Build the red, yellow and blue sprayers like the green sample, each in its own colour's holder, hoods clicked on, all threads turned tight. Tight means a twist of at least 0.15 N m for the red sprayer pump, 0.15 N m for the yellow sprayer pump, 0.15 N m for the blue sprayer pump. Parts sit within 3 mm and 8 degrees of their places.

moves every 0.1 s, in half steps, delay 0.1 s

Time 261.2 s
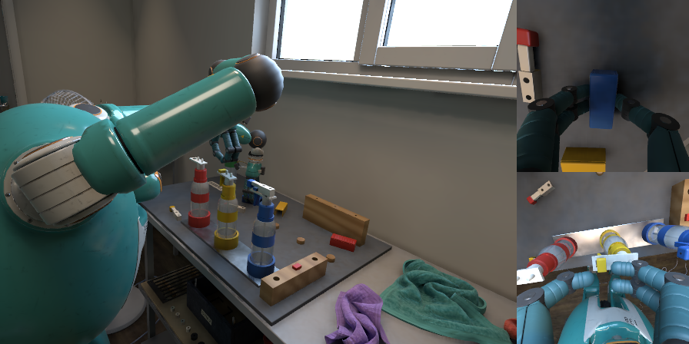C518 R480560457505600498558495418018t500481629i512517630m488517630e498503387 L502617533499600499534501594025t500521644i512479646m488479646e430541523

R488488435500500502500 L500452468500534500500
R485484411e520478423 L499440444500558500500
R483482397500500502500e519476411 L500432421498578500500
R480480392501500504500e516480403 L498428409498592500500
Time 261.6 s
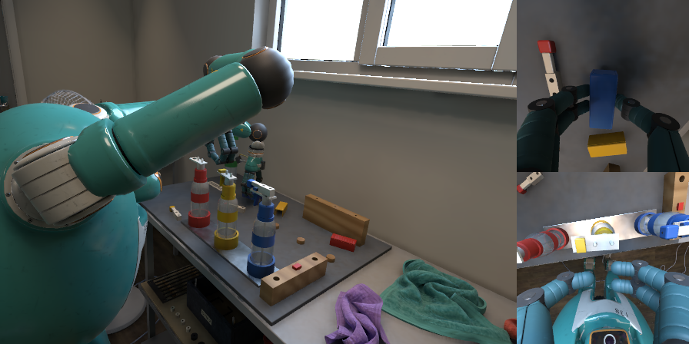C518 R477557444505600498558496418018t500481629i512517630m488517630e502499375 L502608526499600500557501582025t500521644i512479646m488479646e429536524

R480482392501500504500 L496434406500598502500
R480478390 L500428405500600500500
R480482390498500502500 L500434403498600502500
R480482390499500504500 L500432403498600502500
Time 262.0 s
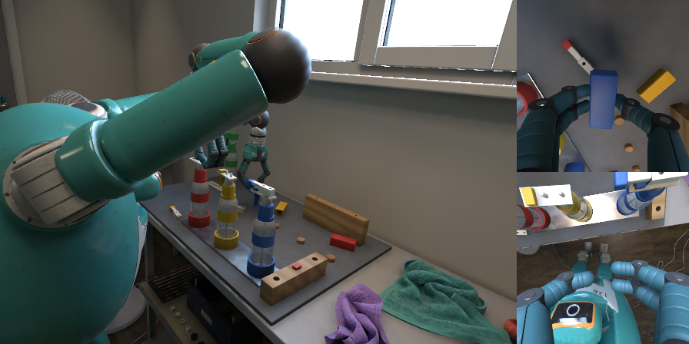C518 R473553420503600500558498418018t500481629i512517630m488517630e505496354 L502592506499600501597501523025t500521644i512479646m488479646e429528522

R480480392 L500430405498598502500e525464473
R480480394 L500430405498600500500
R482488406498500502500e473502399 L500430405498600500500
R486496421 L498432405500600502500
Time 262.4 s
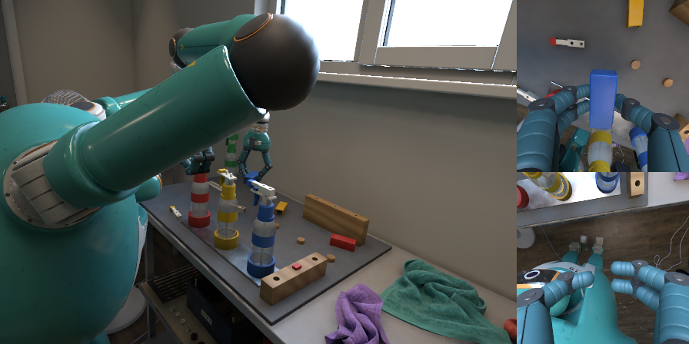C518 R468549396501600500558499418018t500481629i512517630m488517630e502496330 L502577484499600501586502450025t500521644i512479646m488479646e435520516

R492504451498500502500 L500430405500600502500
R497510478 L500434405498600502500
R499506494 L500440407498598500500
L500446405498600500500t500467483i500529487
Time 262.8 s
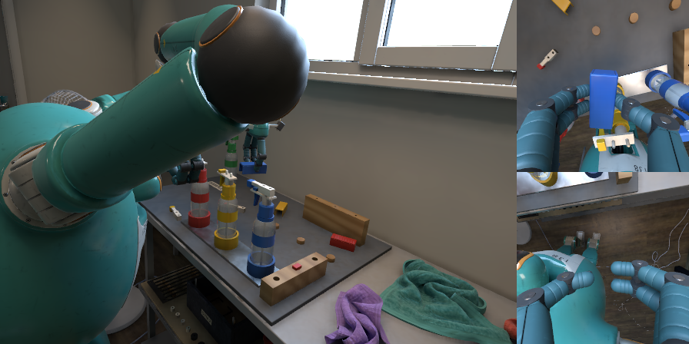C518 R466550384500600500558500418018t500481629i512517630m488517630e498498317 L502562463499600502528502404025t500521644i512479646m488479646e442514506

L500458405498600500500
L498472405500598502500e527472440
L499490417500588502500e521474447
L501500431498574500500e521492457
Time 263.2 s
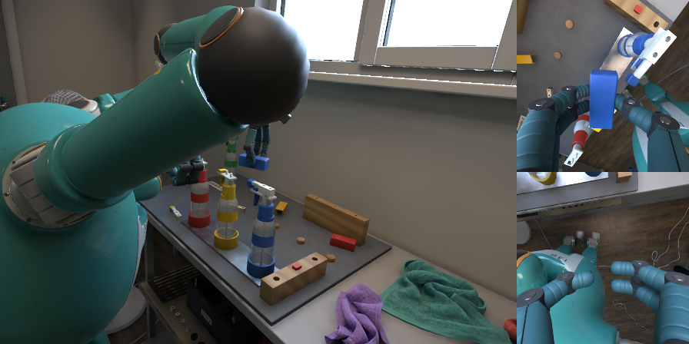C518 R466550384500600499558499418018t500481629i512517630m488517630e498498317 L501552442500600501454501411025t500521644i512479646m488479646e450510494

L500510456498548500500e517508476
L499510480500522498500
L499510494500508500500
hold
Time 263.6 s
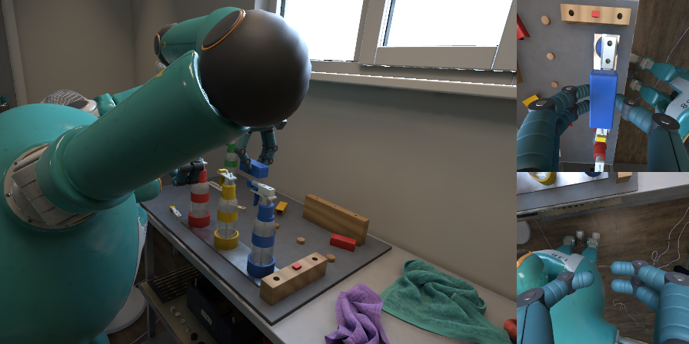C518 R466550384500600499558499418018t500481629i512517630m488517630e498498318 L501554431500600501424501435025t500521644i512479646m488479646e454510487

hold
hold
L505502495
L510504487498500498500
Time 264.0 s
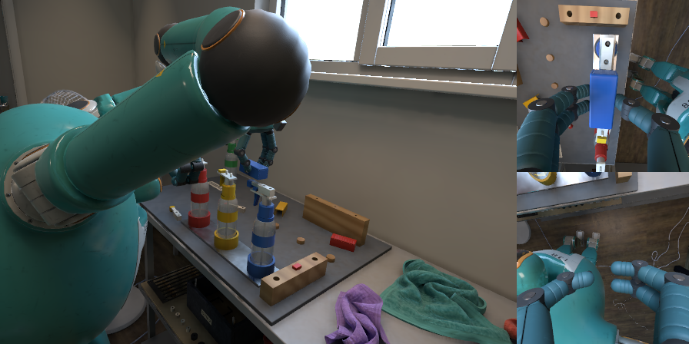C518 R466550384500600500558499418018t500481629i512517630m488517630e498498318 L501554431500600501423501436025t500521644i512479646m488479646e454510487

L518506471497500494500
L527510462499500492500
L528514464499500494500
L522518471498500496500
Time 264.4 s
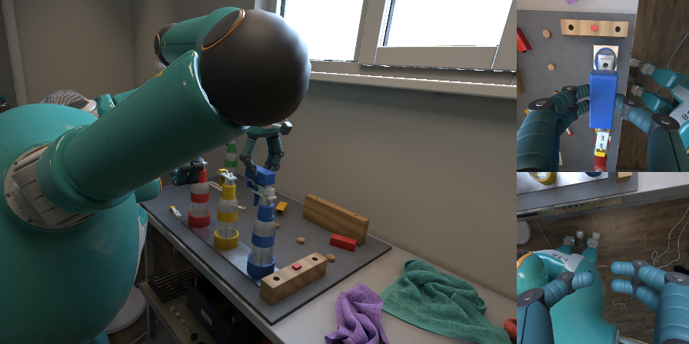C518 R466550384500600499558499418018t500481629i512517630m488517630e498498318 L506556425504600500423503436025t500521644i512479646m488479646e456510483

L512516484498500496500
L503512494
L502506498
hold
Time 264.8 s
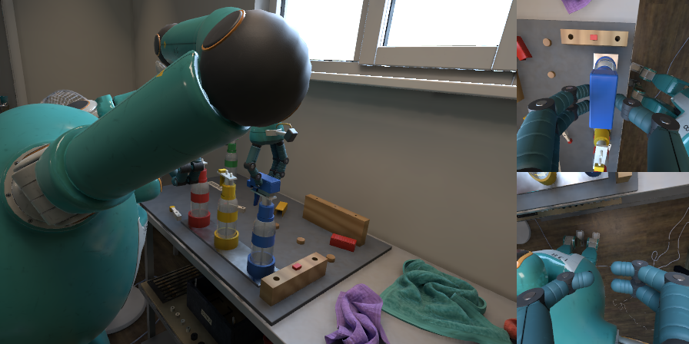C518 R466550384500600499558499418018t500481629i512517630m488517630e498498318 L508559421506600499423504436025t500521644i512479646m488479646e458512479

hold
hold
L498502502
L498506502
L500508500
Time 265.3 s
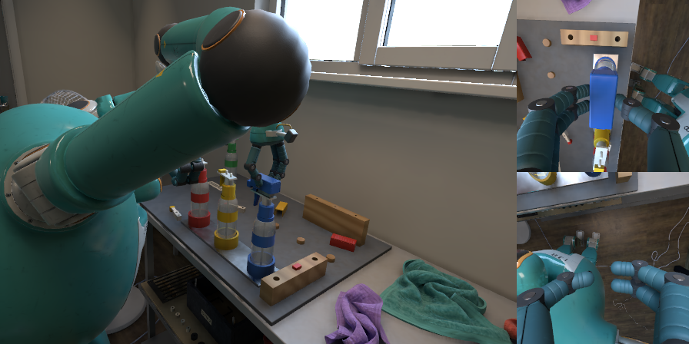C518 R466550384500600500558499418018t500481629i512517630m488517630e498498318 L508559421506600499423504436025t500521644i512479646m488479646e458512480

L498510498505500495500
L493508495512500486500
L491504493516500482500
L493506495514500484500
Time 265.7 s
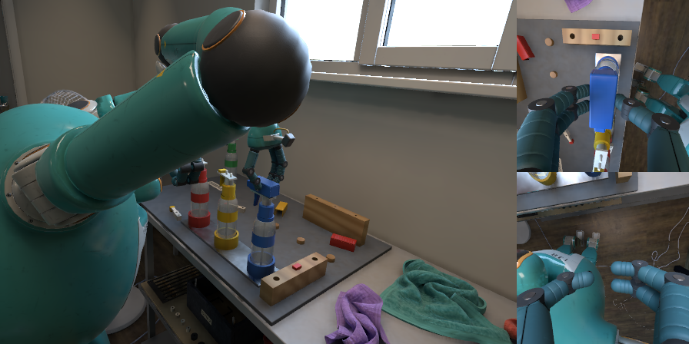C518 R466550384500600499558500418018t500481629i512517630m488517630e498498318 L508561421511599503424510436025t500521644i512479646m488479646e458512480

L498508498509500489500
L504504503
L507500505500500500500
L504500503497498504500
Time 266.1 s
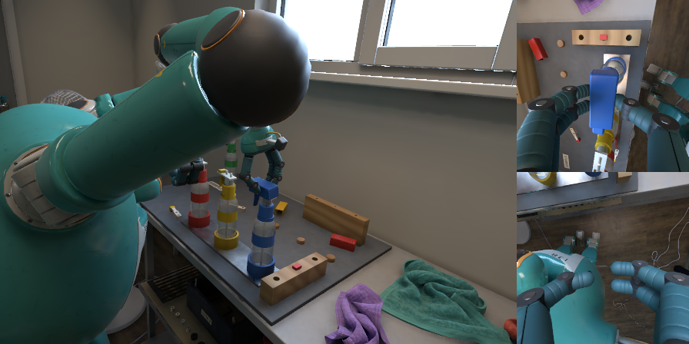C518 R466550384500600500558500418018t500481629i512517630m488517630e498498318 L508562421519598510425521437025t500521644i512479646m488479646e457510479

L502502502493500509500
L504504503488500514500
L502504504488500516500
L501504504490498513500
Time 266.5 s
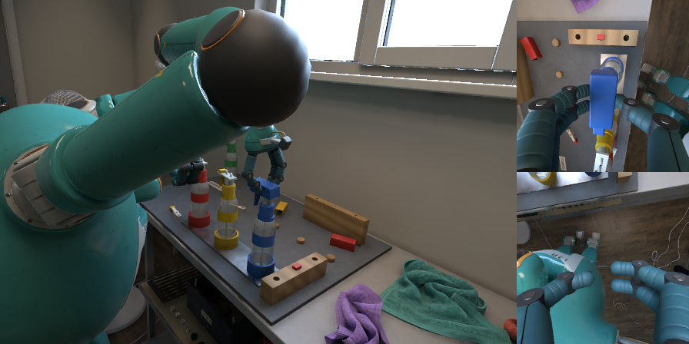C518 R466550384500600500558500418018t500481629i512517630m488517630e498498318 L508562421513599505424513436025t500521644i512479646m488479646e458512480

L498502502491498509500
hold
hold
hold
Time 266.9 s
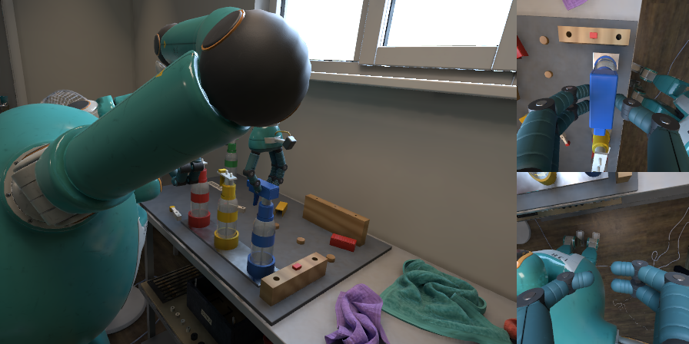C518 R466550384500600499558499418018t500481629i512517630m488517630e498498318 L508563422506600499424503435025t500521644i512479646m488479646e458514481

L500504498
L500508500
L500512500
L500516500
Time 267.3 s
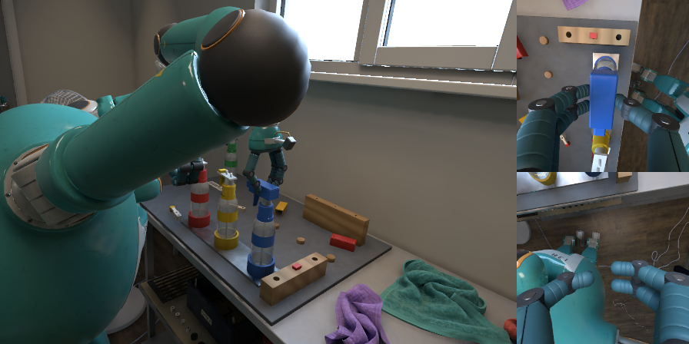C518 R466550384500600500558499418018t500481629i512517630m488517630e498498318 L508563422506600499424504435025t500521644i512479646m488479646e458515481

L500518500
L500522502
L500526502t500468484m500529487
L500530502t500467482i500528488m500528488
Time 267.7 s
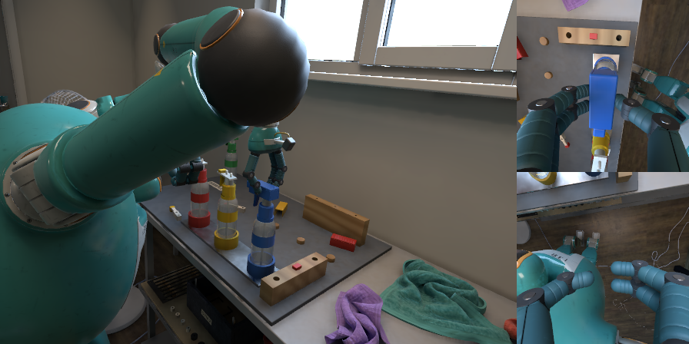C518 R465550384500600499558499418018t500481629i512517630m488517630e498498318 L508564422507600498424504435025t500521644i512479646m488479646e458515481

L500534502
L502500502
L502500502
R502498500 L502504500500500500500
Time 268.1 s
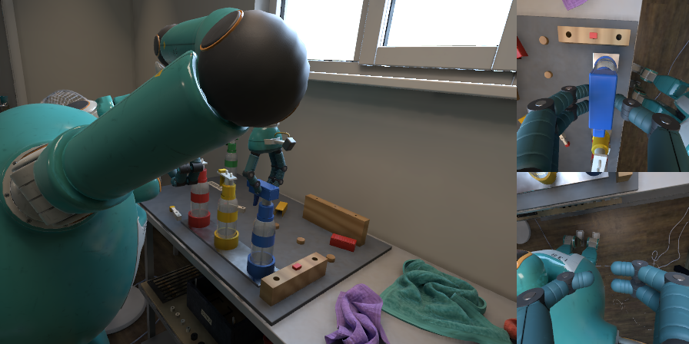C518 R466550384500600499558499418018t500481629i512517630m488517630e498498318 L508563422506600499424504435025t500520644i512479646m488478646e458515481

hold
hold
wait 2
L500504500t500469484i500527489m500527489
L500504500500500502500t500484494i500514496m500513496
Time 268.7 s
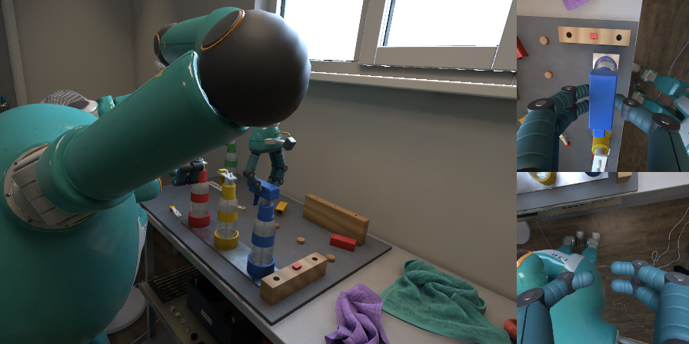C518 R466550384500600500558499418018t500481629i512517630m488517630e498498318 L508563422506600499424504435025t500520644i512478646m488478646e458515481

L500502500t500501500i500500501m500500501
Lt500501500i500499500m500499500
Lt500502500i500497500m500497500
Lt500503500i500496500m500496500
